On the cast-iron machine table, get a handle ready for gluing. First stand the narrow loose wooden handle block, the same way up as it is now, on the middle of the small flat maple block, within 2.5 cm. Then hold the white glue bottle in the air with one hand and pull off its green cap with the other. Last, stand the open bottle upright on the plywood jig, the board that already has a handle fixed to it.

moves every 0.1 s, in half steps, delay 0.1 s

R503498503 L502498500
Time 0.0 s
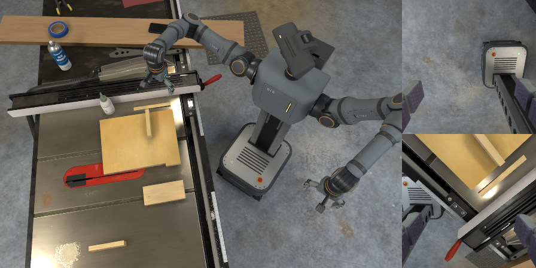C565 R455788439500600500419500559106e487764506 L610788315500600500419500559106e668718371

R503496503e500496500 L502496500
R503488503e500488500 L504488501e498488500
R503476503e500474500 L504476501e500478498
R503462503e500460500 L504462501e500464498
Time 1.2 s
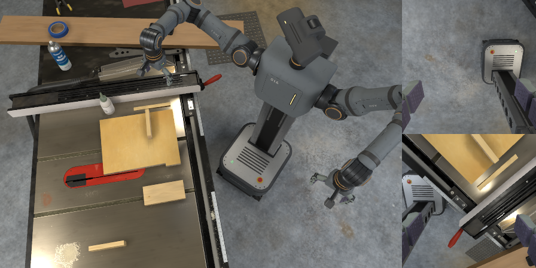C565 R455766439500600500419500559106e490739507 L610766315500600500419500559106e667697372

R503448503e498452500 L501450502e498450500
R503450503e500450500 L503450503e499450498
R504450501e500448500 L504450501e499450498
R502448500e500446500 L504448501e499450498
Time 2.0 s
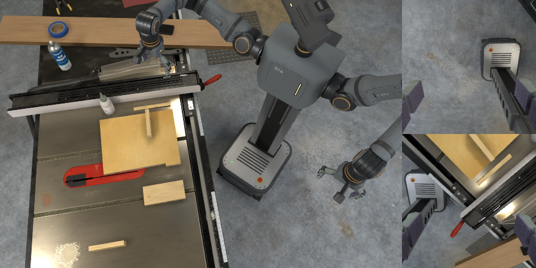C565 R455747439500600500419500559106e490720507 L610747315500600500419500559106e667679372

R503450503e500452500 L503450503e498450500
R503452503e496458499 L503454503e499452498
R503460503e488480497 L504460501e501454494
R504472501e487496495 L504472501e502464492
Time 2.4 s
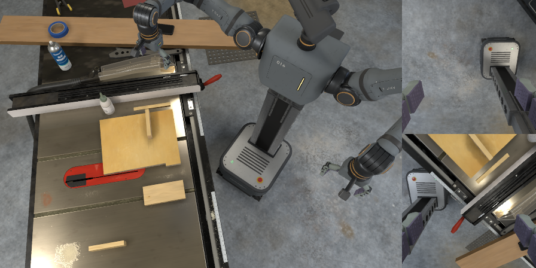C565 R455739439500600500419500559106e489713507 L610739315500600500419500559106e667670372

L502484500
hold
R503498503
hold
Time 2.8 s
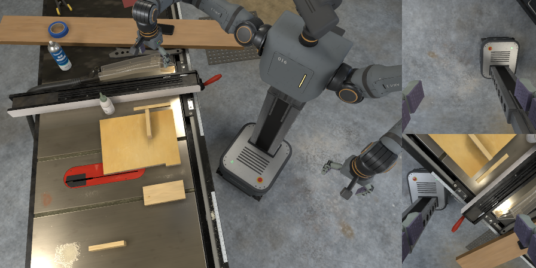C565 R455739439500600500419500559106e487714506 L610738315500600500419500559106e668668371

hold
hold
L504498501
R500502502
R495516497501504502500
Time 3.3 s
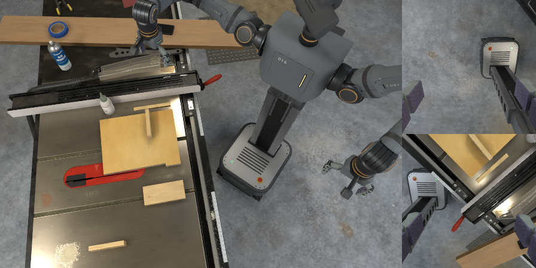C565 R455738439500600500419500559106e488714506 L610738315500600500419500559106e668668372

R486536490503508505500
R477562484504514507500
R468586480505518512500
R463610474507522514500
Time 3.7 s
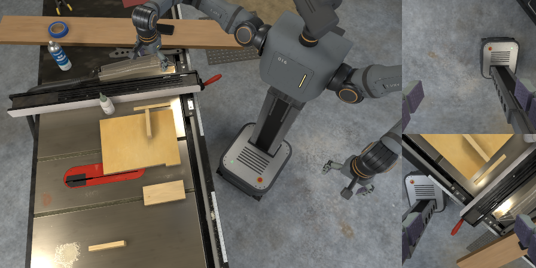C565 R451746437497600502423497564106e485719504 L610738315500600500419500559106e668668371

R462630472506526518500e484572482
R466650473505530522500e488586481
R474666473502532525500e492608483
R483678477499534527500
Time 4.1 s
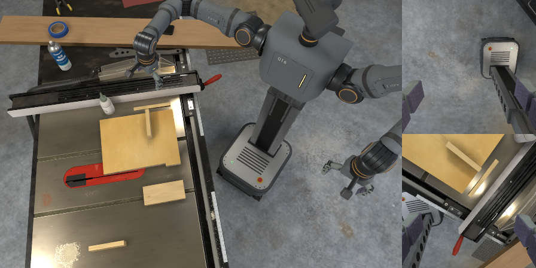C565 R444771432488599507436486575106e482734501 L610738315500600500419500559106e668668371

R494682484495534530500
R503676495492536533500
R511664505489536536500
R521652514487538536500
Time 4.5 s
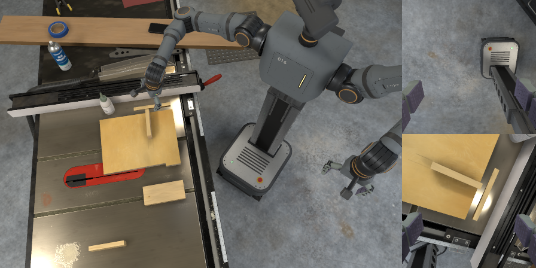C565 R443807429469595510460478589106e488755500 L610738315500600500419500559106e668668372

R531638522484538537500
R540622531482536537500
R548606537481534536500
R553588542481532534500
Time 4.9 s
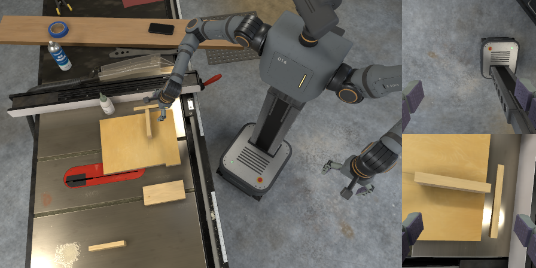C565 R448828433453588510483480597106e503773505 L610738315500600500419500559106e668668372

R557570545481528532500
R556552547482524531500
R552538546484522529500
R549526543487520526500
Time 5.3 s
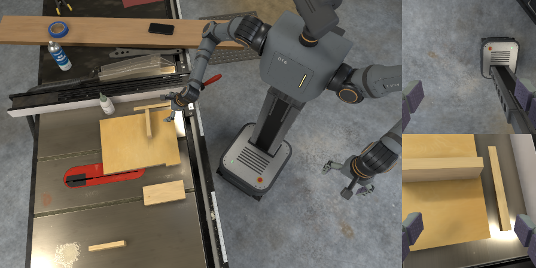C565 R458842442437577510505492600106e522781511 L610738315500600500419500559106e668667371

R544518538490516522500
R537510532491512518500
R528506528495508513500
R518502519496506509500
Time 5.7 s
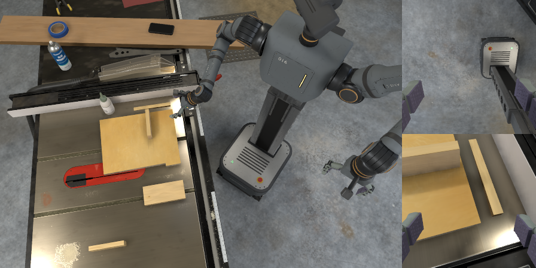C565 R465844448429570511514499599106e536783514 L610738315500600500419500559106e667667371

R510500511
hold
R501498502
hold
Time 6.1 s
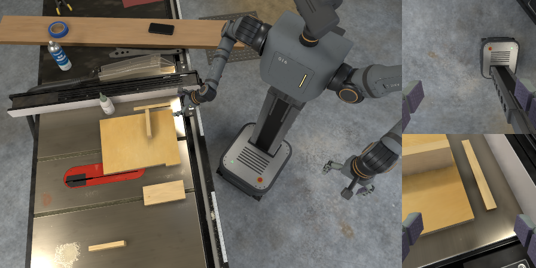C565 R467845449428568512516500599106e538783514 L610738315500600500419500559106e667667371

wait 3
R501498502
R501498502
hold
R501498502
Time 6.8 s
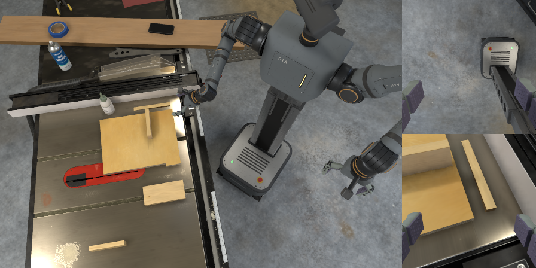C565 R467844449428568512516500599106e538782515 L610738315500600500419500559106e667667371

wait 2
R496500507500498502460
R490504514500494502460
R480510524501488504460
R469514531501482504500
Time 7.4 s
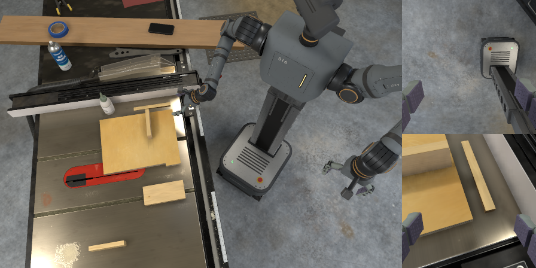C565 R466845451427568510514500599105e534779517 L610738315500600500419500559106e667667371

R464518538500478506460
R465522541499476504460
R472528536500476500460
R480536530501478496466
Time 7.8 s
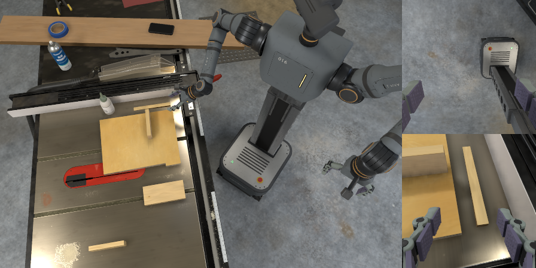C565 R459849458424566499498500600054e523767523 L610738315500600500419500559106e667667371

R488540524501480494500
R493540519500484494500
R497534512499490496500
R500528506500494498500
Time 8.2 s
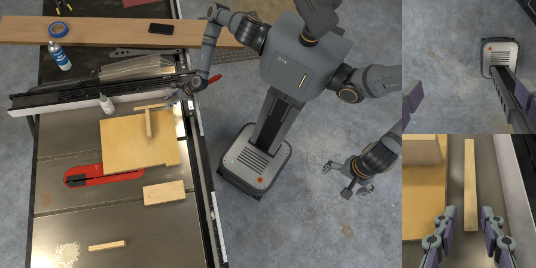C565 R457856461427568491488500599031e522765523 L610738315500600500419500559106e667667371

R501520502
R504514501
R502506500
hold
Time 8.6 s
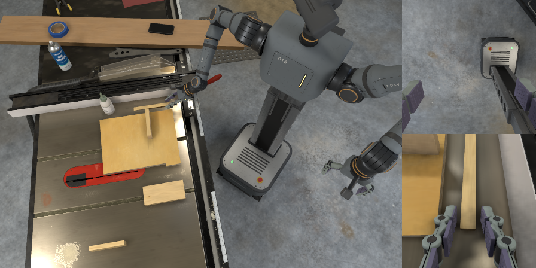C565 R457860461428568490486500599031e525769523 L610738315500600500419500559106e667667371

hold
R501498502498500500479
hold
R501498502500500500500
hold
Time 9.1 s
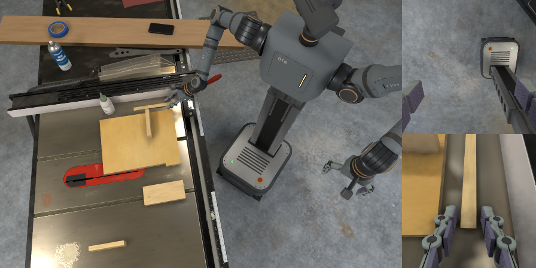C565 R456860461428568490486500599028e525768523 L610738315500600500419500559106e667667371

hold
hold
hold
hold
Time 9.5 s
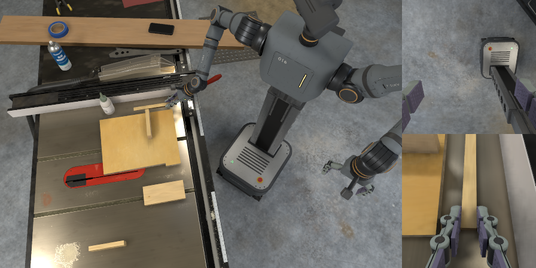C565 R456860461428568490486500599018e525769523 L610738315500600500419500559106e667667371

R502492500
R502484499500500502500
R500470494498502508500
R499458489499506512500
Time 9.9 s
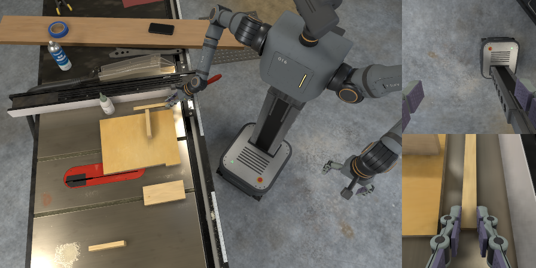C565 R456857461426567490487500599018e523767523 L610738315500600500419500559106e667667371

R498446485499508518500
R498444483500510523500
R498452485499508520500
R499466489500506516500
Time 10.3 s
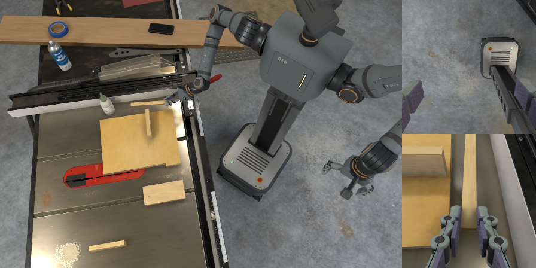C565 R456848458419558494492499600018e525768523 L610738315500600500419500559106e667667371

R499482496499504510500
R500492498
hold
hold
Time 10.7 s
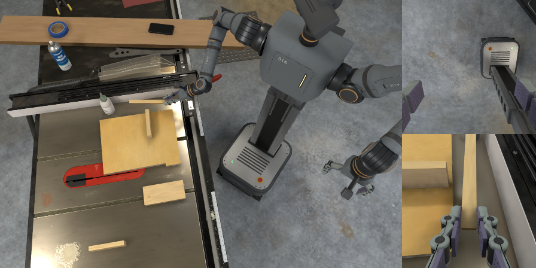C565 R455847457417555496494499600018e528770522 L610738315500600500419500559106e667667371

R501498502
hold
R502496500
R501490488498500501500
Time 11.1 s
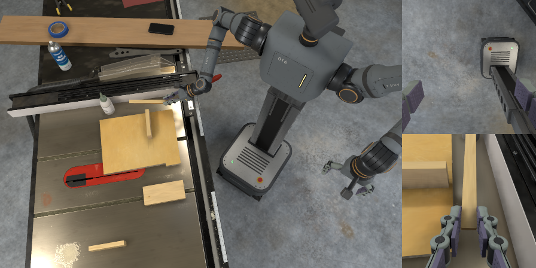C565 R455847457417555496494499600018e527770523 L610738315500600500419500559106e667667371

R502482469495500503500
R501466440490500506500
R501452416485500509500
R499442399483498510500
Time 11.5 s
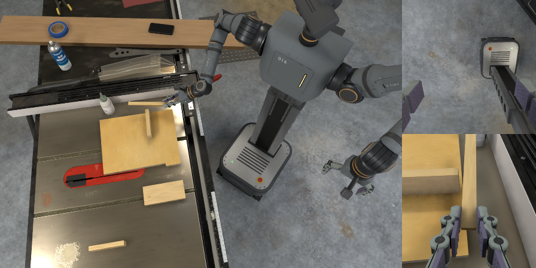C565 R455840446415552492494505600018e531776519 L610738315500600500419500559106e667667371

R497436388481498510500
R494436385481496503500
R490438384481496495500
R486440383482494489500
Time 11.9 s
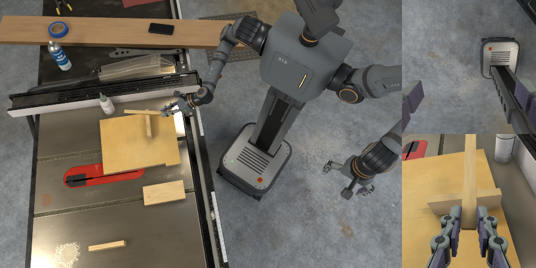C565 R454829425414550486493516598018e537788508 L610738315500600500419500559106e667667371

R484440383481492485500
R484440385482492483500
R484440385482492483500
R486440385484492483500
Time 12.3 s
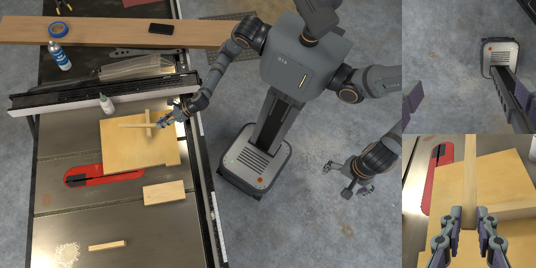C565 R451820406420555478491526596018e534797491 L610738315500600500419500559106e667667372

R486440383484490483500
R486440383484488483500
R486440383482488483500
R486438385481490485500
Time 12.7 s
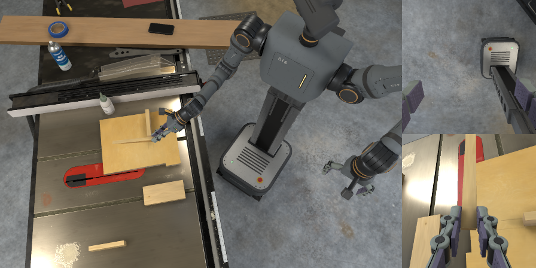C565 R448810384428561467489536592018e529801469 L610738315500600500419500559106e668668372

R487436387479492484500
R489432390479492486500
R490428392476492488500
R492424393474492489500
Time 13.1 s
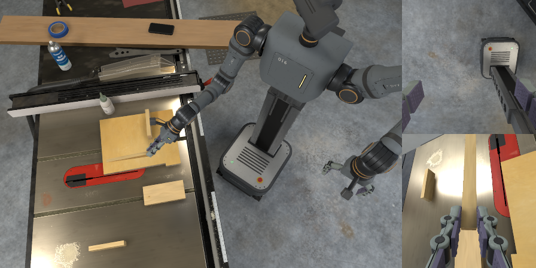C565 R446798364435562456488549587018e524798449 L610738315500600500419500559106e668668372

R492424393473494491500
R492424395473494491500
R492424395473494491500
R492422395473494491500
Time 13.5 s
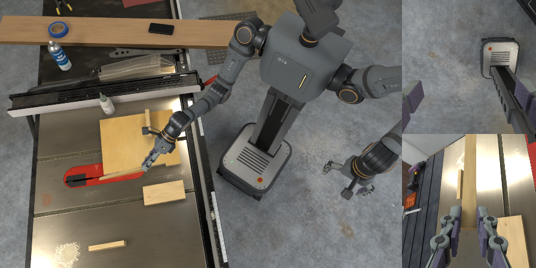C565 R444785343441558444488562577018e520791433 L610738315500600500419500559106e668668372

R492422395473494491500
R492424395473494491500
R491424397473494491500
R491424397473494491500
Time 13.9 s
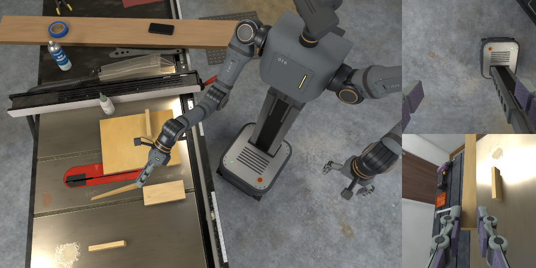C565 R443771323446552433489574566018e515780420 L610738315500600500419500559106e668668372

R491422397471492491500
R491424397471492491500
R491424399473492491500
R492428401473494493500
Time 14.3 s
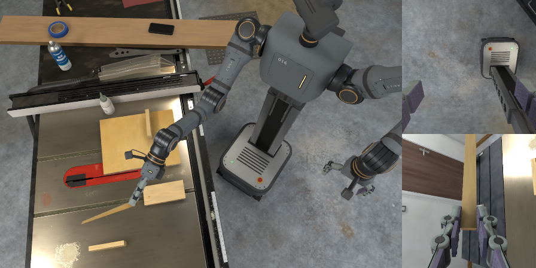C565 R441757303453543423491585553018e511764409 L610738315500600500419500559106e668668372

R492432409475494494500
R495448431481496495500
R495462455486496497500
R497482481
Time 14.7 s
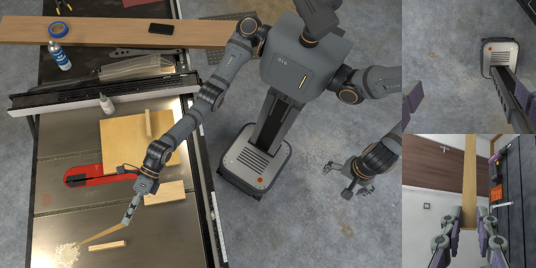C565 R440747288457534417492591542018e508747403 L610738315500600500419500559106e668668372

R497492497497500497500
hold
hold
hold
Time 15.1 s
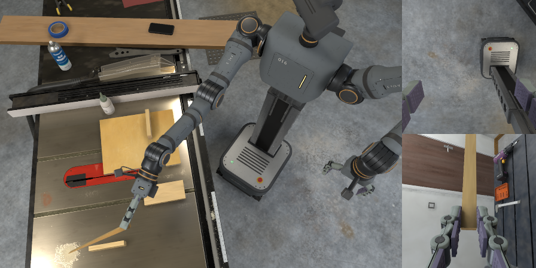C565 R440746287457534416493591540018e508744402 L610738315500600500419500559106e668668372

hold
hold
R500500508
R499500510
hold
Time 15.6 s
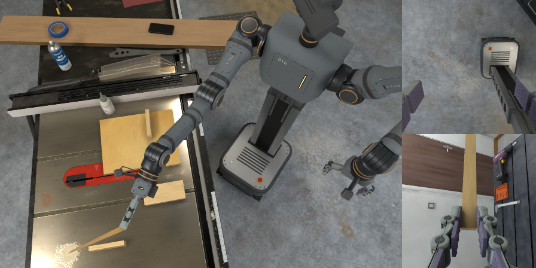C565 R440746288457534416493591540018e508745403 L610738315500600500419500559106e668668372

hold
hold
hold
R503498505 L501500504
R503504505e500502500 L501504504e493504496
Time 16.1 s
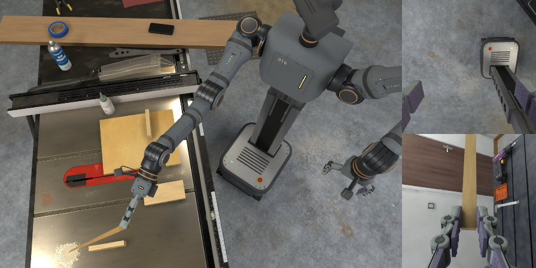C565 R440746288457534416493591540018e508745403 L610738315500600500419500559106e668668372

R503512505e500510500 L501512504e493512496
R500520506e498518500 L501520504e492520498
R501526504e498524500 L501528502e492528498
R501534504e498532500 L501536502e492534498
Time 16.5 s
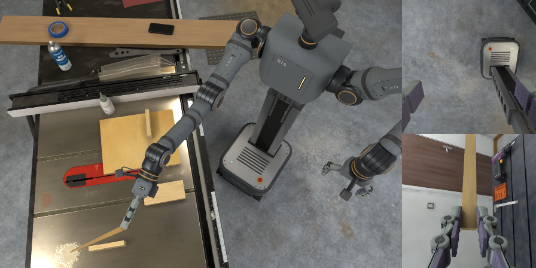C565 R440751288457534416493591540018e508749403 L610743315500600500419500559106e668671372

R501542504e498540500 L501542504e492542498
R501550504e500546500 L501550504e493548496
R500556506e500550500 L501556504e495552495
R500562506e500554500 L501564504e496554491
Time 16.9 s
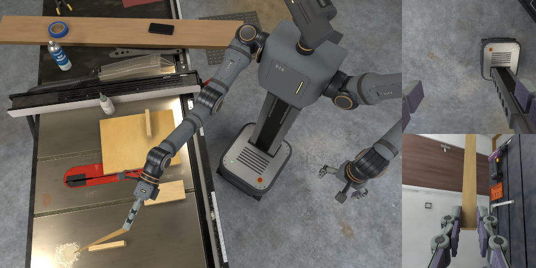C565 R440760288457534416493591540018e508758403 L610753315500600500419500559106e669680372

R500560506e500552500 L499560504e496552493
R503554505e500548500 L499554504e493550496
R501548504e498544500 L500546502e492548498
R503550505e499546498 L501550504e493550496
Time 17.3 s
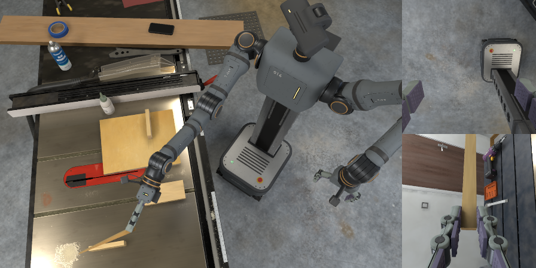C565 R440770288457534416493591540018e508768403 L610762315500600500419500559106e669690371

R501550504e498546500 L501550504e495550497
R501548504e498546500 L501548504e492548498
R501548504e498546500 L501548502e492548498
R500548506e498546500 L501550502e493550496
